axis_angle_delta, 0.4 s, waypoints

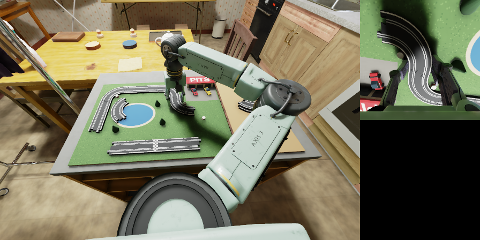R 712 -17 868, 0 0 -100, -17 99 0, 53. Base. Head -4 52. Camera 231 -5 1328, 61 -4 -79, -7 -100 0

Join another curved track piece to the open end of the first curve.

position: 0.0 0.0 -0.2; gripper: 6.8
head: 0.1 0.0
